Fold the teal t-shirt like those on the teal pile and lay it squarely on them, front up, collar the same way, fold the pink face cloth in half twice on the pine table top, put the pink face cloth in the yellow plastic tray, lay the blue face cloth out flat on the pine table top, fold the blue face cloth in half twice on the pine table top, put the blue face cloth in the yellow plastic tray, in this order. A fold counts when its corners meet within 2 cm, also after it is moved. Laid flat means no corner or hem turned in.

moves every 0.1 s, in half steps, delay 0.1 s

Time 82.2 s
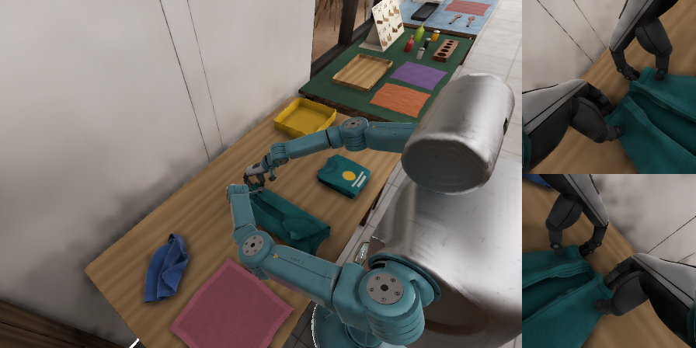C549 R477726432497600491406500534031t515523625i521569626m504569626e570654427 L460726411508600505556500417033t515478624i521430625m505431625e490658322

Rt500505500i500494500m500494500 Lt500496500i500504500m500504500
Rt500505500i500494500m500494500 Lt500496500i500504500m500504500
Rt500506500i500494500m500494500 Lt500496500i500504500m500504500
Rt500506500i500493500m500494500 Lt500495500i500504500m500504500
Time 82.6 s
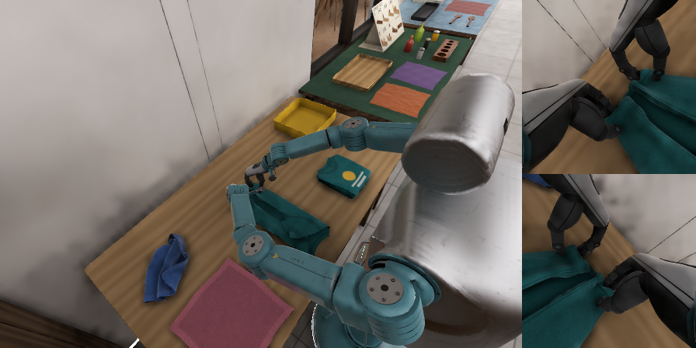C549 R477726432497600491406500534019t515527625i521562626m504562626e570654427 L460726411508600505556500417025t515475624i521435625m505436625e490658322

Rt500507500i500493500m500494500 Lt500495500i500504500m499504500
Rt500507499i500493499m500494499 Lt500495500i500504500m499504500
R500504503502500499500t499508499i500493499m500494499 Lt500494500i500504500m500504500
Rt499508499i500493498m500494499 Lt500494500i500505500m500505500
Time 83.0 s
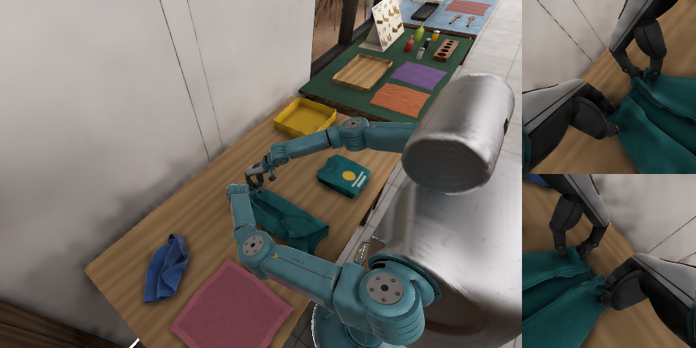C549 R477726432497600491406500534007t516532625i521554626m504555626e570654427 L460726411508600505556500417017t515472625i521440625m504440625e490658322

Rt499502500m500495500 Lt500493499i500505500m500505500
R500504503500500500500t499501499m500494500 Lt500493499i500505500m500505500
Rt500514496i499492498m501496498 Lt500493499i500505500m500505500
Rt502526491i498486494m501494495 Lt500498500i500506500m500506500
